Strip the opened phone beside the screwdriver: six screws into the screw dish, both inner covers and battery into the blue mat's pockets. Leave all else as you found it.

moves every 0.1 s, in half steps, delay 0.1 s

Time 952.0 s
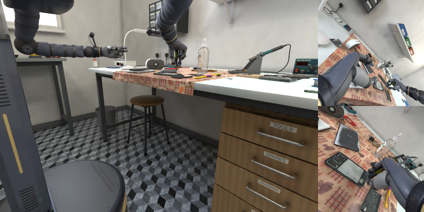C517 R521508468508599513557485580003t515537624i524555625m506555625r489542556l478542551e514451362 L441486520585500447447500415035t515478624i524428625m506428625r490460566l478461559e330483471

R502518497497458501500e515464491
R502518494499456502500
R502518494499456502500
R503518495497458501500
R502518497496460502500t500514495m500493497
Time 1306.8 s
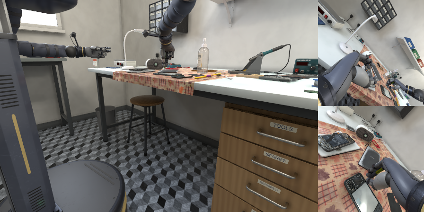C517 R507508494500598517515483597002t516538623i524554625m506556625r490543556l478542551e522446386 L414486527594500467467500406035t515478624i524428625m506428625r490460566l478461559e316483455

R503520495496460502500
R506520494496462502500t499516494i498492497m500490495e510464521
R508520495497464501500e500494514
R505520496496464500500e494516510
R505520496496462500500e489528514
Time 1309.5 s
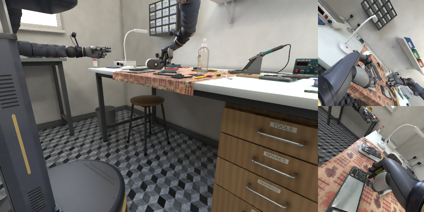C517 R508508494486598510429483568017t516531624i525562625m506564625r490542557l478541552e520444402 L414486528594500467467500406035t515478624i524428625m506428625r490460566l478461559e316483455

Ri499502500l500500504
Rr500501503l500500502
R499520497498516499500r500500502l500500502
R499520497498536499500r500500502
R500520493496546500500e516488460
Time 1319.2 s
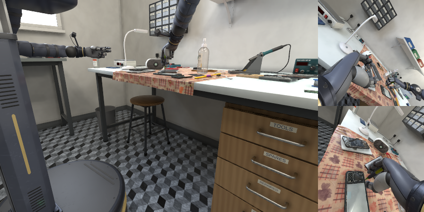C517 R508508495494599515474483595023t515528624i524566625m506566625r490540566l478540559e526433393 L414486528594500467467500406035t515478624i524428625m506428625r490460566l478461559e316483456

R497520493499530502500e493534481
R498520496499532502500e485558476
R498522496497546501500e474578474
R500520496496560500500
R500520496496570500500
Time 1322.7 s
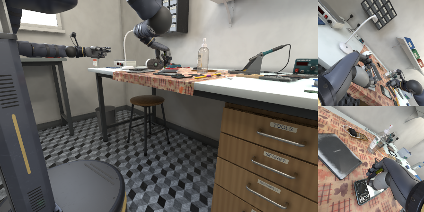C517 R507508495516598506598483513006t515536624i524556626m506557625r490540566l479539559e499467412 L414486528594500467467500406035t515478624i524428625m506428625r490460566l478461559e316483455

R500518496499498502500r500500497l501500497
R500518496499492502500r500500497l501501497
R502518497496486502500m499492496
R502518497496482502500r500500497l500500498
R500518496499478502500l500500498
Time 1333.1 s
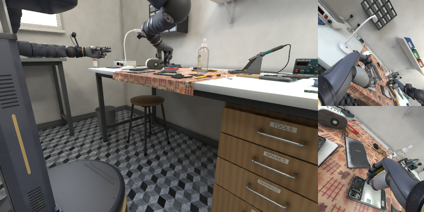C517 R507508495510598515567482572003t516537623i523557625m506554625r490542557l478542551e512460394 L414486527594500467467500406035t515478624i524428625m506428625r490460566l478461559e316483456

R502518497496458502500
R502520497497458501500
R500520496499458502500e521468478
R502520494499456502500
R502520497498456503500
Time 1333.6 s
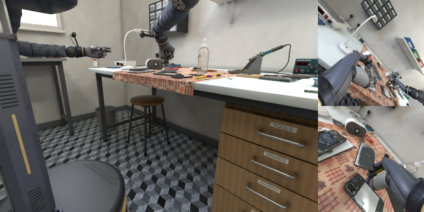C517 R507508495504598517534483593003t515537623i523557625m506555625r490542556l478542551e518453388 L414486527594500467467500406035t515478624i524428625m506428625r490460566l478461559e316483455

R502520497496458502500
R500520496497458501500
R500520496498456503500
R500520496498458503500
R503520495497464501500e509468523
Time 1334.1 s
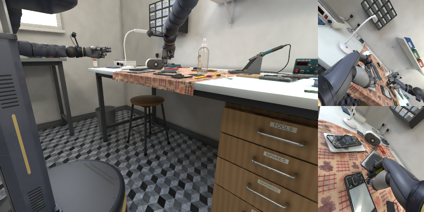C517 R507508495497598517494483598003t515537623i523557625m506555625r490542556l478542551e524440388 L414486527594500467467500406035t515478624i524428625m506428625r490460566l478461559e316483455

R502520497497464501500e499498516
R502520497497460501500e491522511
R502520497497458501500
R502520497496460502500
R502520497496462502500
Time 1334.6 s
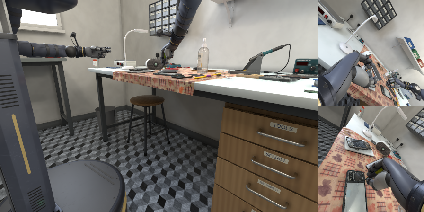C517 R508508495492599515459483590003t516537623i523557625m506554625r490542556l478542551e524439392 L414486527594500467467500406035t515478624i524428625m506428625r490460566l478461559e316483455

R501520498497464501500
R499520497498468499500
R500518496497472501500
R502518497497478501500
R499520497497482501500t499517494m499493496r499501500
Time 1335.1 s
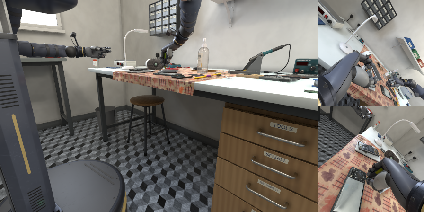C517 R508508495487599511435483574003t515537623i523557625m506555625r490542556l478542551e521443399 L414486527594500467467500406035t515478624i524428625m506428625r490460566l478461559e316483455

R499518497497486501500
hold
hold
hold
Rt500512496i499494498m500495498
Rt500503499i500498499m500499499
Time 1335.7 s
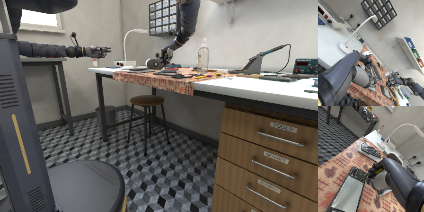C517 R508508495486599510430483569003t515537624i523556625m506554625r490543556l478542551e520444402 L414486527594500467467500406035t515478624i524428625m506428625r490460566l478461559e316483455

Rt500499500i500501500m500501500
Rt500498500i500503500m500502500
Rt500497500i500504500m500503500
Rt500496500i500505500m500505500
Rt500493500i500505500m500510500r500500503l500499501
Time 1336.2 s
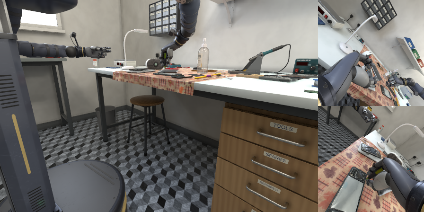C517 R508508495486599510430483569010t515534624i523560625m506557625r490543556l478542551e520444402 L414486528594500467467500406035t515478624i524428625m506428625r490460566l478461559e316483455

Rt500495500i500504500m500508500r500498506l501498505
Rr500499504l500499504
Ri500502501r500498506l501499506
R502520494498504499500m501500501
R502520494498520499500l501499504
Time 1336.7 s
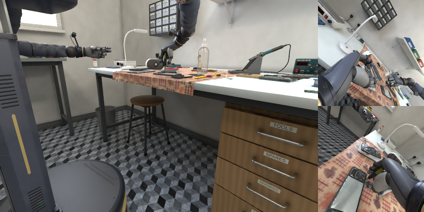C517 R508508495486599510430483569022t515528624i523565625m506566625r490541563l478540556e520444402 L414486528594500467467500406035t515478624i524428625m506428625r490460566l478461559e316483455

R502520494498538499500r500500502l500500502e513494461
R500520493497548501500e517484459
R500520493497552501500e519472467
R499520494497552501500e517462480
R497520493497546501500e514462490
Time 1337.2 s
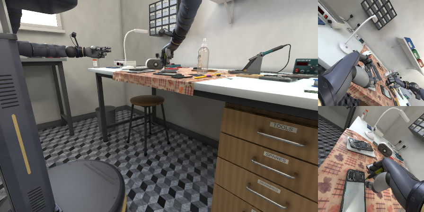C517 R508508495492599515462483591023t515528624i523566626m507566626r490541566l478539559e524439393 L414486527594500467467500406035t515478624i524428625m506428625r490460566l478461559e316483456

R495520492497538501500e506482494
R494520494499534502500e499512487
R496520495499534502500e491540477
R498520496497538501500e480566475
R499522494496550500500e470580476
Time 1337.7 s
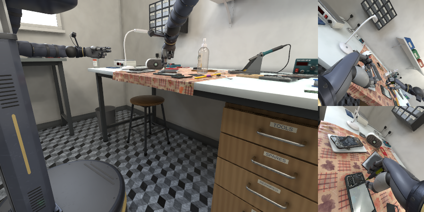C517 R507508495496598517496483598023t515528624i523566626m507566626r490541566l478539559e525437389 L414486528594500467467500406035t515478624i524428625m506428625r490460566l478461559e316483456

R500522496496562500500
R499520497497572501500
R500520500498580499500
R500520500498584499500
R498520499497586501500e448556559
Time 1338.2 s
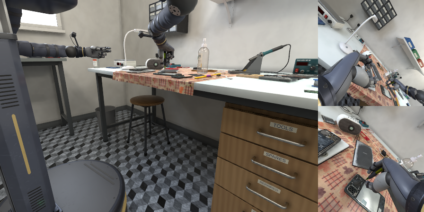C517 R507508495507598516555483581023t515528624i523566626m507566626r490541566l478539559e516456389 L414486527594500467467500406035t515478624i524428625m506428625r490460566l478461559e316483456

R497520501497584501500e445546571
R499520502497584501500e439540577
R498520499497574501500e440530571
R498520499497556501500
R499520497497534501500
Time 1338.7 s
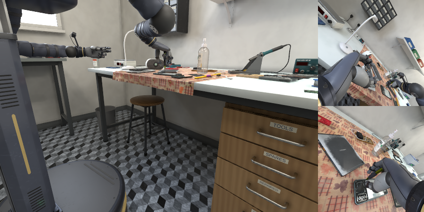C517 R507508495515598508596483524023t515528624i523566626m507566626r490541566l478539559e502467407 L414486528594500467467500406035t515478624i524428625m506428625r490460566l478461559e316483455

R499520497496514500500
hold
hold
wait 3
Rt500504501i500495500m500494500
hold
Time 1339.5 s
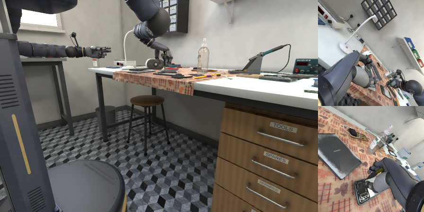C517 R506508495517598506597482514023t515528624i523566626m507566626r490541566l478539559e498468412 L414486527594500467467500406035t515478624i524428625m506428625r490460566l478461559e316483455

Rt500505500i500494500m500494499
Rt500506500i500494500m500494500
Rt500506500i500495500m500496500
Rt500501500i500499500m500499500
Rt501505498i500497499m499498498
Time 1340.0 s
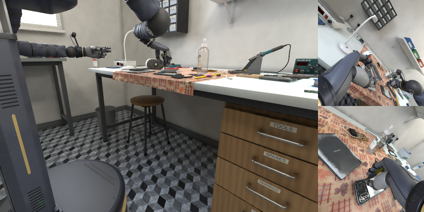C517 R506508495517598506597482514008t515535625i524558626m507558626r490541566l478539559e498468412 L414486527594500467467500406035t515478624i524428625m506428625r490460566l478461559e316483455

Rt501512495i499494497m499495496r500500497l501500498
R502518497498498503500t502516494i499492497m499492496
R500518496498494503500t502516494i498492497l501501497
R500520496499488502500t502516494i498492497r500500497
R500520496499482502500t502517494i498490497m500492497l501500498
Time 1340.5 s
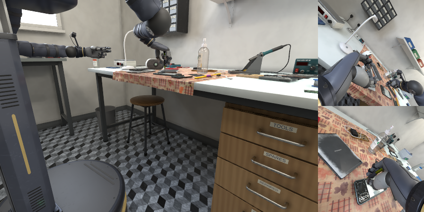C517 R506508495516598506597483517004t515538624i524557625m506556624r490541563l479540557e498468411 L414486528594500467467500406035t515478624i524428625m506428625r490460566l478461559e316483455

R500518496497476501500i498490496r500500497l500500498
R500520496497472501500t501517493r500500497l500500498
R500520496498470503500
R502520494498466503500r500501497l500501498
R502520494497460501500e530484460
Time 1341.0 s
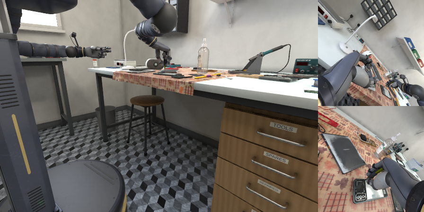C517 R506508495514598510590483540003t515538624i524556625m506556625r490541559l479540554e503467404 L414486527594500467467500406035t515478624i524428625m506428625r490460566l478461559e316483455

R502520494497458501500
R503520495498458503500r500501498l500501498
R503520495498458503500
R502520494497458501500
R502520494497456501500
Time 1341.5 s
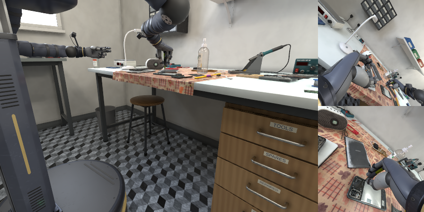C517 R507508495510598515568482572003t515537624i523556625m506556625r490542556l478542551e511462394 L414486527594500467467500406035t515478624i524428625m506428625r490460566l478461559e316483455

R502520494496456502500
R503520495496458502500e525468476
R503520495498458503500
R503520495498458503500
R503520495497458501500
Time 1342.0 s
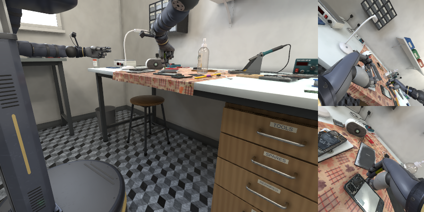C517 R507508495504598517534482593003t515538624i523556625m506556625r490542556l478542551e518453387 L414486527594500467467500406035t515478624i524428625m506428625r490460566l478461559e316483455

R502520494497456501500
R503520495496456502500
R503520495496458502500
R503520495496460502500
R503520495497462501500
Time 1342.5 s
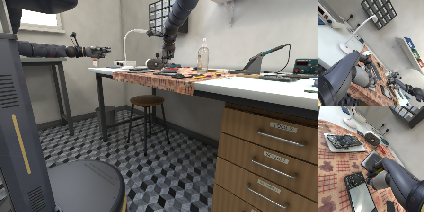C517 R507508494497598517494483598003t515538624i523556625m506556625r490542556l478542551e524442387 L414486527594500467467500406035t515478624i524428625m506428625r490460566l478461559e316483455

R503520495497462501500
R505520496497460501500
R504520498497458501500
R502520497497458501500
R502520497497462501500
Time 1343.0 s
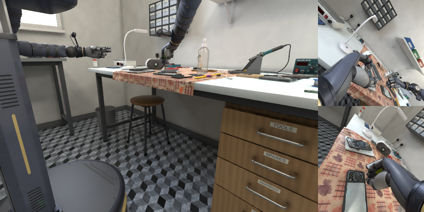C517 R508508494491599515459483589003t515538624i524556625m506555625r490542556l478542551e524439392 L414486527594500467467500406035t515478624i524428625m506428625r490460566l478461559e316483455

R502520497497466501500
R502520497497468501500
R502520497497472501500
R502520497497478501500
R499518497497484501500
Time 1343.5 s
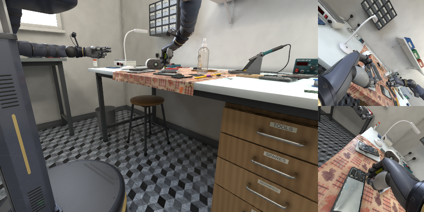C517 R508508495487598512435483574003t515537624i523556625m506555625r490542556l478542551e521443398 L414486527594500467467500406035t515478624i524428625m506428625r490460566l478461559e316483455

R500518496497488501500e495500518
R500520496497492501500e497500512
hold
R500518496
hold
hold
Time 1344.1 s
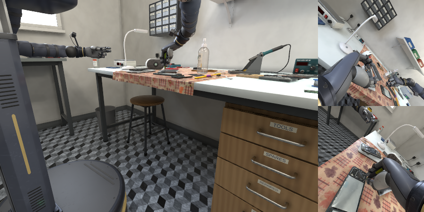C517 R508508495486598511429482569003t515537624i523556625m506555625r490542556l478542551e520443402 L414486528594500467467500406035t515478624i524428625m506428625r490460566l478461559e316483456

Rt500511496i499493498m500496498r500501500
Rt500503499i500498499m500499499r500501500
Rt500499500i500501500m500501500r500499500
Rt500498500i500503500m500502500r500499500
Rt500497500i500504500m500503500
Rt500495500i500506500m500506500r500500501l500500501
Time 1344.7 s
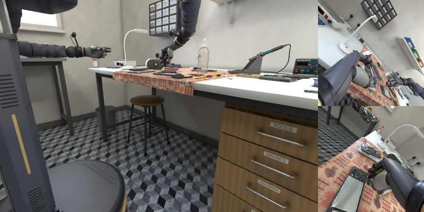C517 R508508495486598511429482569007t515535624i524558625m506557625r490542556l478542551e520443402 L414486528594500467467500406035t515478624i524428625m506428625r490460566l478461559e316483455

Rt500494500i500507500m500509500r500499502l500498504
Rm500506500r500499505l500499503
Rl500499504
Rr499501505
R499520497498506499500r500500505l501498504
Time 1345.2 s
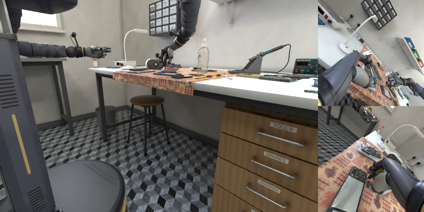C517 R508508494486598511429482569022t514529624i524565625m506566625r490541560l478541554e520443402 L414486527594500467467500406035t515478624i524428625m506428625r490460566l478461559e316483455

R499520497498524499500r500499505
R499520494496540500500r500499503l501499503
R500520493496548500500
R499520494498552499500e517472466
R499520494498552499500e518456483
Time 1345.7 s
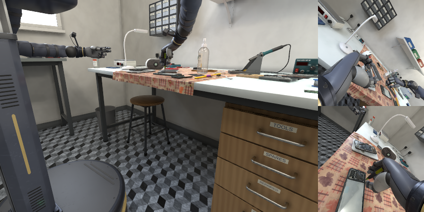C517 R508508495490599513450483585022t514529624i524566625m506566625r490540566l479539559e523441395 L414486527594500467467500406035t515478624i524428625m506428625r490460566l478461559e316483455

R499520494497544501500e514458497
R497520493499534502500e507478500
R495520492499530502500e500506488
R497520493496530502500e492536483
R498520496497534501500e484560478
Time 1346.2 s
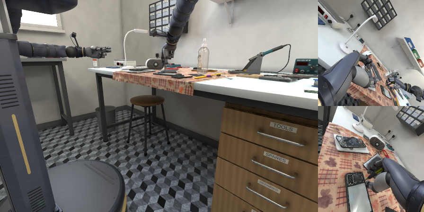C517 R507508495495598517485482597022t514529624i524566625m506566625r490540566l479539559e526433391 L414486528594500467467500406035t515478624i524428625m506428625r490460566l478461559e316483456

R498522496497546501500e474580474
R499522494497560501500
R500520496497570501500
R501520498497578501500
R500520500497582501500
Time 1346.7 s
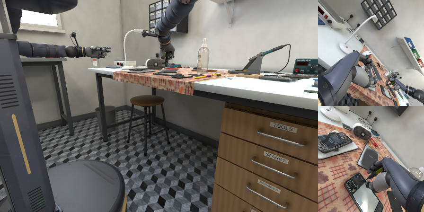C517 R507508494502598517531483593022t514529624i524566625m506566625r490540566l479539559e520451387 L414486527594500467467500406035t515478624i524428625m506428625r490460566l478461559e316483456

R497520501498584499500e449558557
R497520501497584501500e445548571
R497520501497584501500e439542577
R497520501496578500500e440534575
R498520499496562500500
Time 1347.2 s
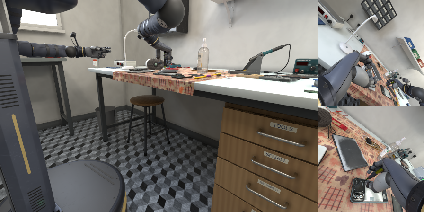C517 R507508495513598512588483544022t514529624i524566625m506566625r490540566l479539559e506464402 L414486527594500467467500406035t515478624i524428625m506428625r490460566l478461559e316483455

R499520497497542501500
R502520497497520501500
hold
hold
R499520497
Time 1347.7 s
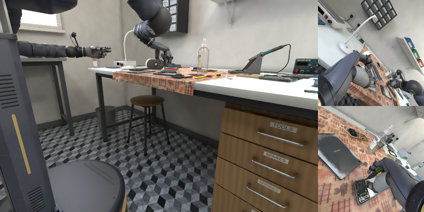C517 R507508495517598506598482514022t514529624i524566625m506566625r490540566l479539559e499467412 L414486527594500467467500406035t515478624i524428625m506428625r490460566l478461559e316483456

hold
hold
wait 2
Rt501503500i500496500m500496500
hold
Ri500496500m500496500
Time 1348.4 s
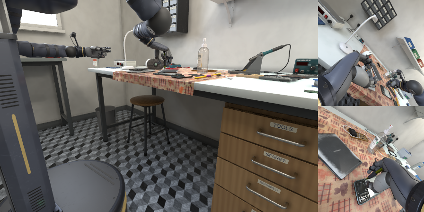C517 R506508495517598506597482514021t515529624i524565625m506565625r490540566l479539559e499467412 L414486527594500467467500406035t515478624i524428625m506428625r490460566l478461559e316483455

Rt500503500i500496500m500496500
Ri500496500m500496500
Ri500495500m500496500
Rt500503500m500496500
Rt500503501
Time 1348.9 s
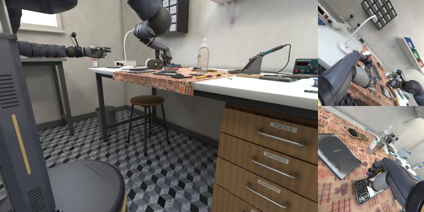C517 R506508495517598506597482514010t515533624i524558625m506559625r490540566l479539559e499467412 L414486527594500467467500406035t515478624i524428625m506428625r490460566l478461559e316483455

Ri499500500m500501500
Ri499499500m500499500
Rt500506498i499496499m500496499r500500499
Rt501513495i499492497m500492497r500500497l501501498
Rt502517493i498490496m500490495
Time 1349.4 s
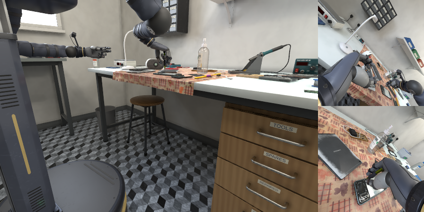C517 R506508495517598506597482514006t515536625i524557626m506557626r490540566l479539559e499467412 L414486527594500467467500406035t515478624i524428625m506428625r490460566l478461559e316483455

Rt501515494m500492496r500500497l501500497
R502518497498498503500t501517494i498490497m499490496r500500497l500500498
R500518496498494503500t501517493m499490495l500500498
R500520496497488501500r500500497l500500498
R500520496497482501500t501516494m500491496l501501498
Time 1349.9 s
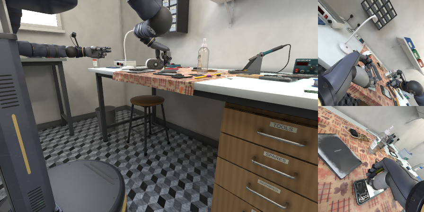C517 R506508495517598506597483517003t515537624i524555625m506555625r490540561l479540555e499467411 L414486528594500467467500406035t515478624i524428625m506428625r490460566l478461559e316483456

R500520496498478503500t501514495i498492497m500492497r500501497l500501498
R500520496498474503500t501513495i498493497m499493496r500501497l500501498
R499520494497470501500t501512496i498494498m499493497l500501498
R499520494497464501500t501510497i498495498m499494497r500501498l500501498
R500520496496460502500t501511497e530484460
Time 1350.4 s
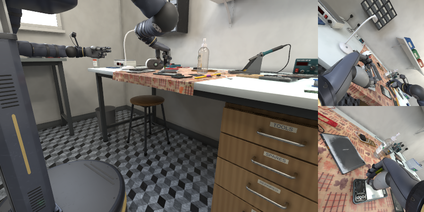C517 R506508495515598510590482540003t515537624i524555626m506555625r490541557l478541552e504466405 L414486528594500467467500406035t515478624i524428625m506428625r490460566l478461559e316483456

R502520494498460503500r500501499e532480458
R502520494498458503500i499494498r499502499
R502520494496456502500t501510497
R502520494497458501500t500509497m500495498
R502520494499458502500t500508497i499495498
